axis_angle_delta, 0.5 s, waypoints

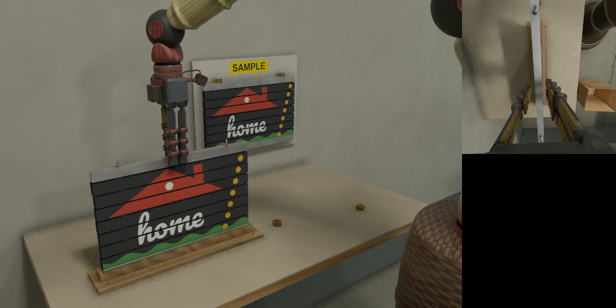R 686 178 270, 1 0 -100, -94 33 -1, 33. Base. Camera 20 820 538, 59 -76 -29, -80 -61 -2

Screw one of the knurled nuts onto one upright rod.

position: -0.1 -0.3 3.1; gripper: 3.3
